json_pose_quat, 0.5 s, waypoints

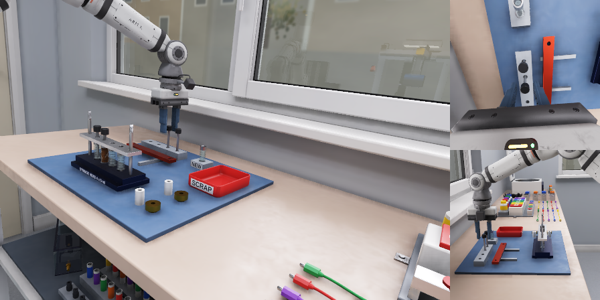R 691 -172 95, 1 0 -100, -100 2 -1, 34. Base. Camera 68 -847 284, 78 57 -26, 61 -79 10
{"arm": {"position": [0.691, -0.172, 0.095], "rotation": [0.003, -0.702, 0.712, -0.004], "gripper": 0.034}, "base": [0.000, 0.000, 0.000]}

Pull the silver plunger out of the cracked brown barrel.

{"arm": {"position": [0.646, -0.180, 0.132]}}
